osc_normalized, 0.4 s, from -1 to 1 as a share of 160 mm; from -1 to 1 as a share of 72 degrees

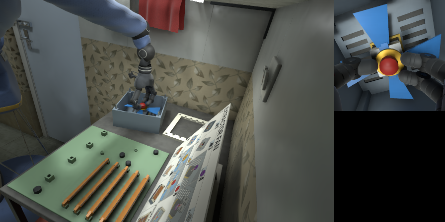R 611 -620 71, -1 1 -100, 94 33 -1, 32, tips 0 -29 159, 15 26 160, -15 26 160. Base. Camera 142 -1279 521, 60 62 -50, 76 -65 11

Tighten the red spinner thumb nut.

[0.003, 0.000, 0.000, 0.007, -0.004, 0.595, 0.59, 0.000, 0.000, 0.000, 0.000, 0.000, 0.000, 0.000, 0.000, 0.000, 0.000, 0.000, 0.000]
